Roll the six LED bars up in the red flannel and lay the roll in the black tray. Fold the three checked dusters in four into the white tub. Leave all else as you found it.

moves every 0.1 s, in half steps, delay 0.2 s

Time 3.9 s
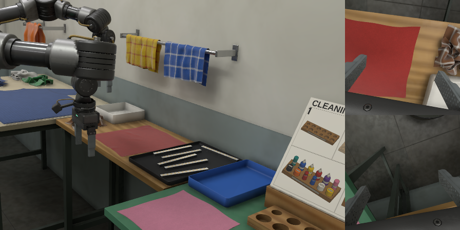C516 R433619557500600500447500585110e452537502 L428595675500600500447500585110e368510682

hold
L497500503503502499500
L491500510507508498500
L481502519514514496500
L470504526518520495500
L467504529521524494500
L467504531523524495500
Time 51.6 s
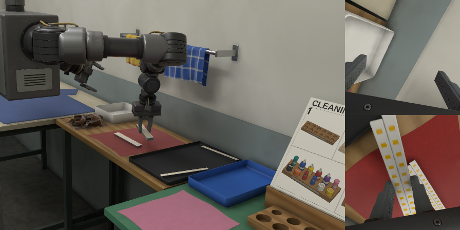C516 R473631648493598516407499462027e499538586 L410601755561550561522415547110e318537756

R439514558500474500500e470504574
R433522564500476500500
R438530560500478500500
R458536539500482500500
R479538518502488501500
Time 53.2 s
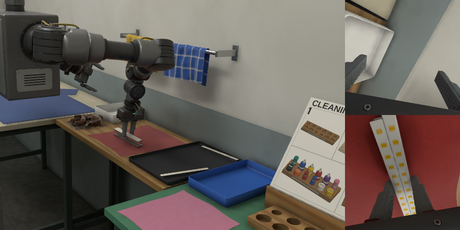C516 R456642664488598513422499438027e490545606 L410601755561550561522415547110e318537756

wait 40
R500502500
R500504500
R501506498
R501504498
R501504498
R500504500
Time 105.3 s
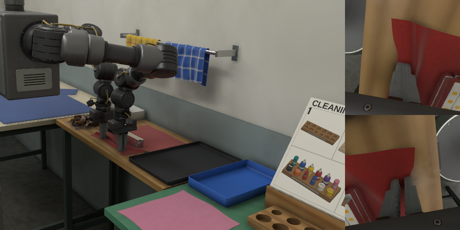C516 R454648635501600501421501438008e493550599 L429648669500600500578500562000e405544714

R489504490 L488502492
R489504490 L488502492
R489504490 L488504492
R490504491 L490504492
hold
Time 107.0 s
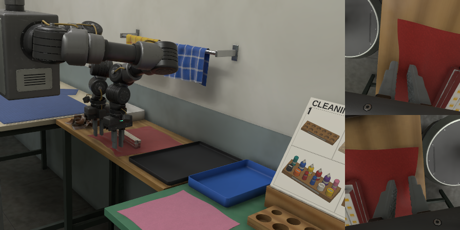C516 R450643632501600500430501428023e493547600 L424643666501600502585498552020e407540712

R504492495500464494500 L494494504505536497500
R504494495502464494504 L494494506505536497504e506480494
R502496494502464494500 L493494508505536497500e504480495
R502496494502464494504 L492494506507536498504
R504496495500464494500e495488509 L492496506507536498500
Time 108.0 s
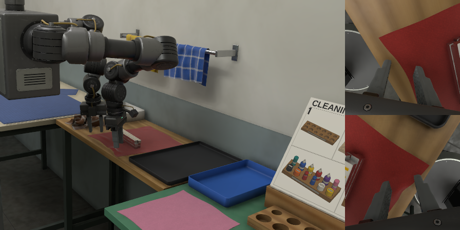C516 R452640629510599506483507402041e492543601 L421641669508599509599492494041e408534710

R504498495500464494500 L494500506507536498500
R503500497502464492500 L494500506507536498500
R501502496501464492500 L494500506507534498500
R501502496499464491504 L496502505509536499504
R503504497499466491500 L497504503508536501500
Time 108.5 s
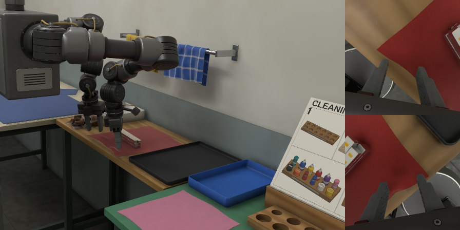C516 R452640628513599510514508401045e493544601 L420640671513599511593492464045e408533710

R503508497499466491500 L496506505508536501500
R503510497497466491500 L496510505510534501500
R501512496497464491504 L496512505511534499504e502524501
R501512496497464491500 L497514503511534499500e501530503
R501514496499466491500 L495514503509534499500e499524502
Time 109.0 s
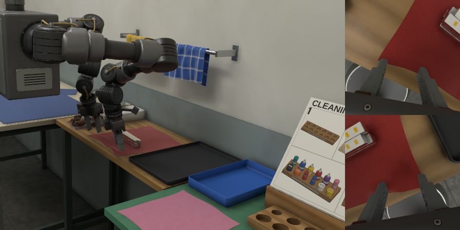C516 R453642628517598513542504409053e492546602 L419642672516598514579496438053e409535709

R501510498498472493500 L497512503508528501500
R501508498499482496500 L497508501506520500500
R501504498499490497500
R500502500
hold
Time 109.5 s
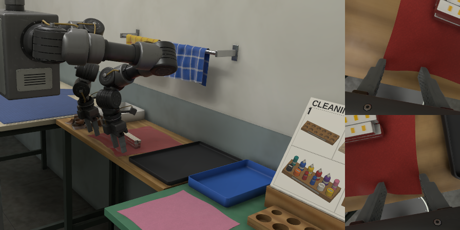C516 R453644627520597515562500421053e492548602 L419644672520597516562500422053e409538708

hold
R498502499502508501500 L501502503500494500500
R496506499503514499500e489498522 L503506503500490500500
R492510499503524499500 L505510504497482501500
R489512501501530498500 L506512506498478499500
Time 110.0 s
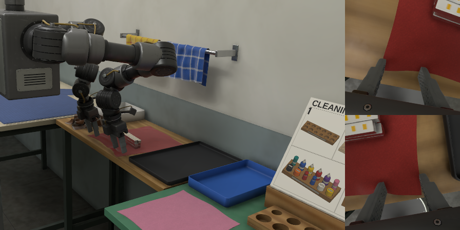C516 R453645627520597515560500420053e491549603 L419645673520597517564500423053e409539708

R489512501500528500500 L504512506500478500500
R492508499500518500500e482498528 L503508503500484500500
R496504499500510500500 L502504501
hold
hold
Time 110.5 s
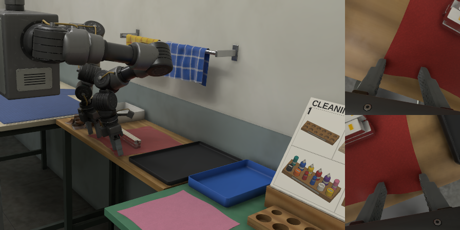C516 R451647627523597512544501410053e486549611 L420647674517597519574500433053e409541708

hold
hold
R500502500 L500502500
R500506500 L500506500
L500508500
R500506500 L500506500
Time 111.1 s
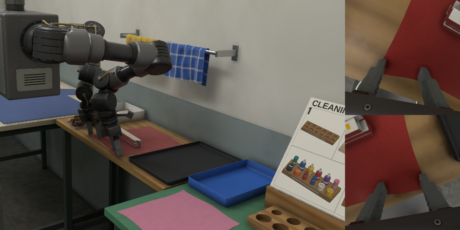C516 R451647627523597512543500410053e486549611 L420648674517597519575500433053e409541708

hold
hold
hold
R500506500500500500495 L501506498500500500495
R499506502 L503506499
R499506504500500500493 L503504497498500499490
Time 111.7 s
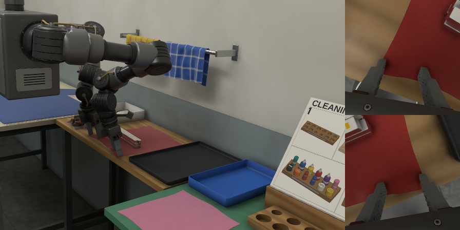C516 R451648627524596512543500410049e486549611 L420648674517597519575500433053e410541707

R498504506 L505504497
R498504506499500502494 L506506496500500500493
R498506508 L506506496
R498506506500500500494 L506504496500500500494
R498504506 L506504496
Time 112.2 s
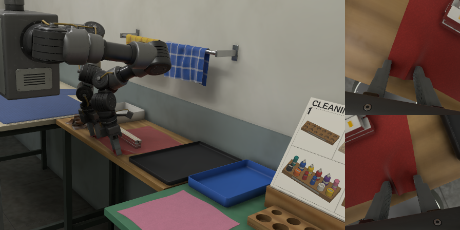C516 R451648628523597511543500410036e486549611 L421648673517597520575500433036e410541706

R498504506500500500494 L506504496498500499494
R498506506 L506506496
R498506506500500500494 L506506496500500500494
R498506506 L506504496
R498504506500500500493 L506506496500500500493
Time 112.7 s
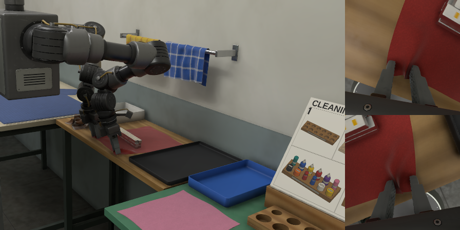C516 R450648629524596512543500410019e485549613 L422648672517597519575500433019e410542706

R498506506
R498506506500500500496 L503506497497500501496
R498506506 L506506496
R499504504500500500495 L505504497500500500495
R498506506 L506506496
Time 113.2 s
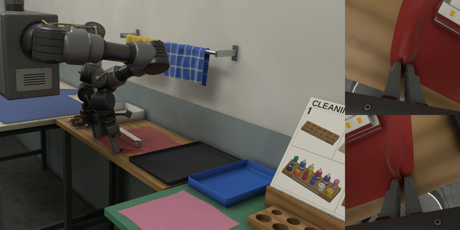C516 R449648630524596512544500410008e484549614 L423648671517597519575500433007e411542705

hold
hold
hold
R503504499499500502490
R503506499 L499506502
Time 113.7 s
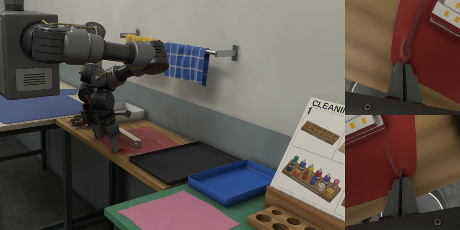C516 R449648631524596512544501410002e484549615 L424648670518597519574499433002e411542704

R503506499
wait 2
R506502502 L501502504499500502500
R511498506498500499500 L503498505499502502500
R516492507497500501500 L504490506499504504500
R518484510497498501500 L506484508499506504500
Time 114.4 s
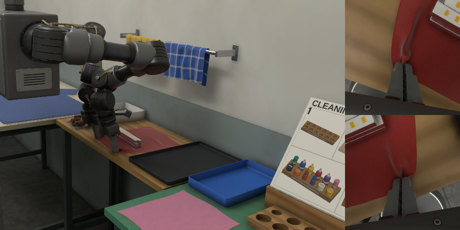C516 R449648632523597512544501410002e485549613 L424648670517597519574500433002e411542705

R518478510497498503500 L508478509499508504500
R516476509495498503500 L508476509497508503500
R516476509494496504500 L510474509496506505500
R515474507496496507500 L509474511496506507500
R515474507496494507500 L510474509494506506500
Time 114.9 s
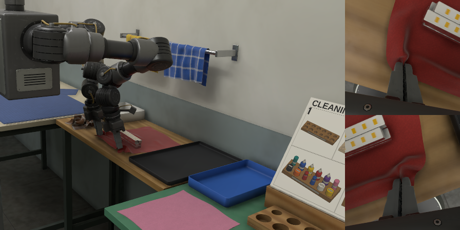C516 R453643634521597510545500411002e488544610 L426643671516597516570500429002e409537709

R513474506495494509500 L511474510494506506500
R516474509493494508500 L513476513493506508500
R518476510493496508500 L515478513492506510500
R519478513492496510500 L517478514492506510500
R521480513494494511500 L518480516492504510500
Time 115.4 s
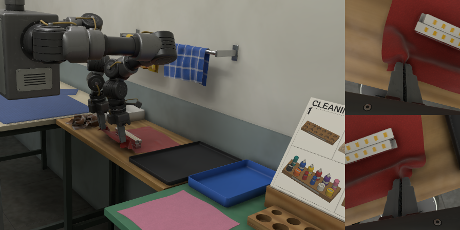C516 R456637636514599507550499413002e491537604 L429637674511599510567500426002e406531714

R521482513494494513500 L520482517492504510500
R523486514492494512500 L522484518492506510500
R525488514492494512500 L522488518492506512500
R524492516492494510500 L521492519492506512500
R524494516492494510500 L523494520490506511500
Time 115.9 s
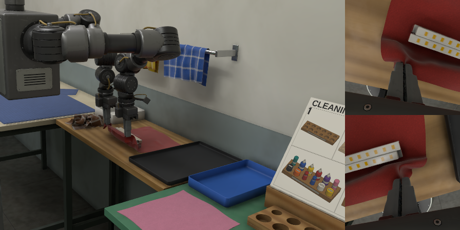C516 R460633640504600502554499416002e494534600 L433633677503600503563500423002e403528717

R525496514492494510500 L524496518492508510500
R521496513493494508500 L518498516493506508500
R516498507496496507500 L513500511
R510500503 L506500506499502504500
hold
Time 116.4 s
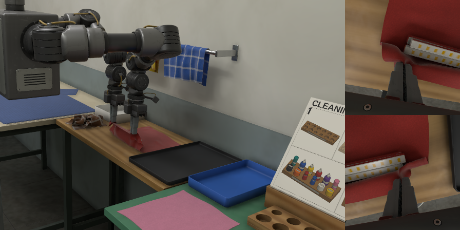C516 R466632644495600496558500418002e494533599 L439632681495600496559500420002e403528717

R501500498
hold
hold
hold
R504502501497500501500 L503500505499500502500
R507502504495500503500 L506500506497500503500
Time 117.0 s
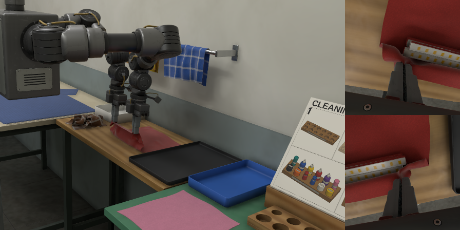C516 R466632644494600496558500419002e494533599 L439632681493600496559500419002e404528717

R510504509494500506500 L512504508496500505500
R511506512493498508500 L514506509495500509500
R513508513493498508500 L516506509495500509500
R513508511493500508500 L516506507493500508500
R511510510493500508500 L513508506493500508500
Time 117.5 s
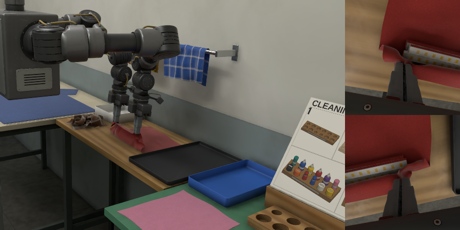C516 R468633646490599492559499419002e493534602 L442633683489599493559500419002e405530715

R509510511496500507500 L511512506494500506500
R510514509496500507500 L511514506496500507500
R508516509496500507500 L511516506496500505500
R506514506 L509514505496500505500
R505510504497500503500 L505510504
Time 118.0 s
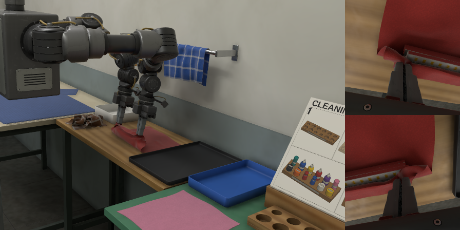C516 R471635648483598487558499419002e491537605 L445635684483598488559500419002e407533711

L501506503
L500502500
hold
hold
hold
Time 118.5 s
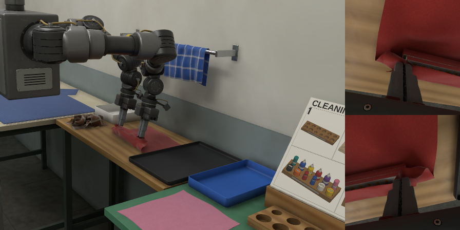C516 R472637649481597485558499419002e490538607 L446637685481597486559500419002e408535710

hold
R500500500500500500510 L500500500499500502510
hold
L500500500
hold
R500500500500500500512 L500498500500502500512
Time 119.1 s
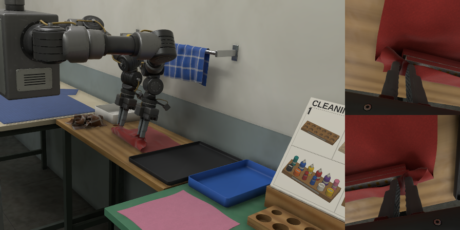C516 R472637649481597485558499419012e490538607 L446637685480597486559500419012e408535710

hold
hold
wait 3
R503496503503500497503 L501498503501498496503
R506492506506500494508 L506492506505498491508
R514484509510500489500e508478488 L511486510509500486500
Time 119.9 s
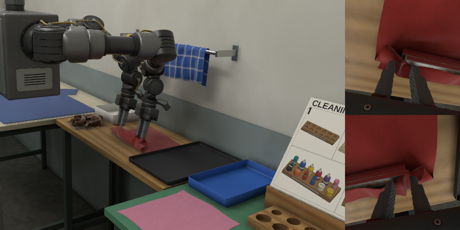C516 R472637649481597485558499419024e490538606 L446637685480597486558500419024e408535710

R518480510514500483507e511474485 L515482513512500483504e490470511
R522478509515500480500e511474480 L516482516514500482500
R522478509515500480504e511476480 L517478518515500480504
R524480510515500480500 L515480518516500478500
R525480508516500478504 L516478522516500478503
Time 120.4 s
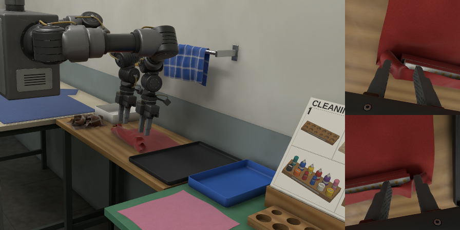C516 R476633651493600495558500419040e492533603 L449634688493600495559500419040e406529713

R523480507516500478500 L512480523516500478500
R523480506516498478500 L512478521516500478500
R520484504514500483500 L509482518512500483500
R514488502508500488500 L506488513508500488500
L504494508
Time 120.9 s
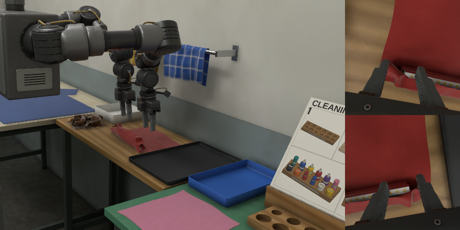C516 R481628653511599507559500419044e494529599 L452628693511599507559500419043e403524717

hold
R500500500
L500500500
R501500498502500501500
hold
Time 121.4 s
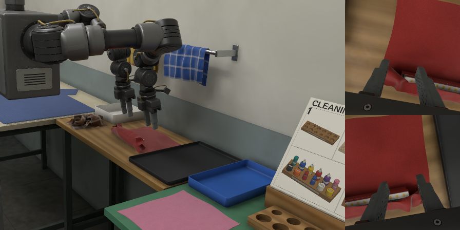C516 R483627653514598510559500419044e494528598 L453627694515598510559499419043e402523717

hold
hold
hold
hold
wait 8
R490500499497500501500 L497500491499500502500
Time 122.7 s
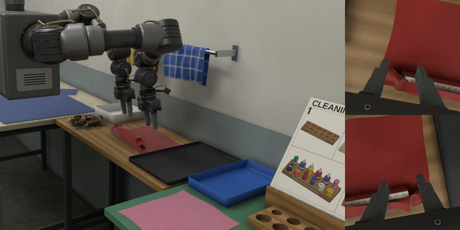C516 R483627653514598511559500419044e494528598 L453627694514598510559499419043e402523717

R478500495497500503497 L492500479499500504500
R463500492496500505500 L487500462496500505500
R456500488496500507500 L484502453496500507497
R452502486493500508500 L481502450495500509500
R452504485493502508496 L478504453495502509494
R455506483493502508500 L474504458493502508500
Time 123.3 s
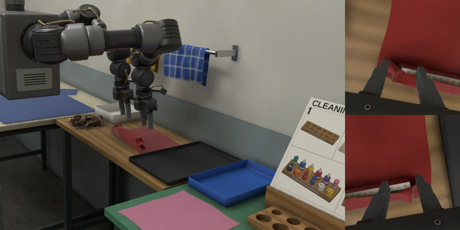C516 R476627651510599508558500419041e493529600 L450628687511599508559500419043e405524714

R456506481493502508500 L473506462493502508500
R458508480493500508500e494504511 L469508465493500508500
R459510476496500507500e499502504 L466512468495500509500
R461518472496500507500 L464518469496500507500
R462524473496500505500 L464524474496500505500
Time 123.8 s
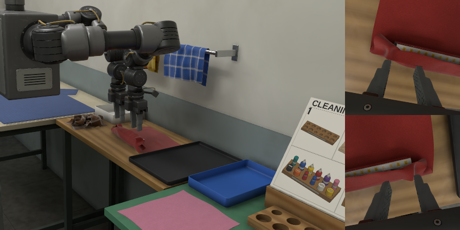C516 R465629647504600502558499418037e492530602 L444629678504600503558500418037e406526712

R474534483496500505500 L475534481497500503500
R486538491 L486540491
R496536499 L496536499499500502500e508520490
R501528498 L498526499e504516495
L500514500e503506499
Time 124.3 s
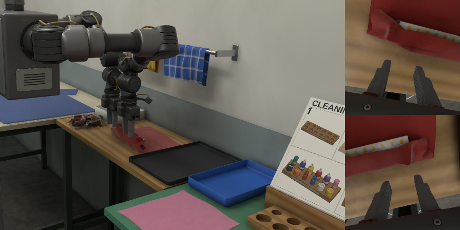C516 R459636643500600500558500418037e492536603 L438636673501600500558500418037e407532712

hold
R499498502
hold
hold
R502498501 L502498501
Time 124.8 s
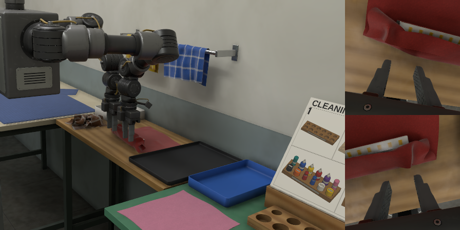C516 R459639643500600500558500418037e492538603 L438639673500600500558500418037e407533711

R505498504 L504498501
R506500506 L507498504
R508500507 L509500505
R510500508 L510500508
R512500508 L510500508
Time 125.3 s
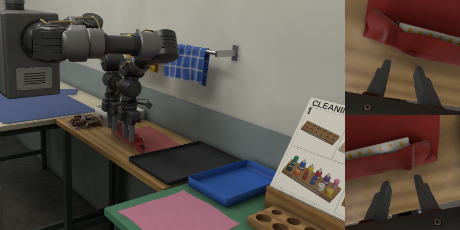C516 R460639643500600500558500418037e492538603 L439639673500600500558500418037e407532711

R510500508 L510500508
R510500508 L510500508
R510498508 L510500508
R510498508 L511500506
R510500508 L511498506
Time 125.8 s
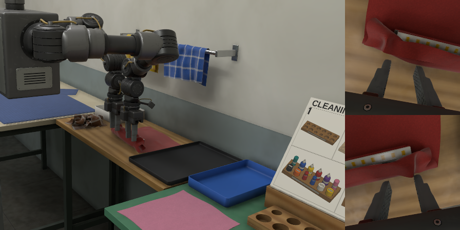C516 R463639645500600500558500418037e492537603 L441639675500600500558500418037e408532711

R510500508 L510498508
R510500508 L510498508500502500500
R510500508500500500497 L510500508
R510500508 L510500508500500500497
R511500506 L510500508
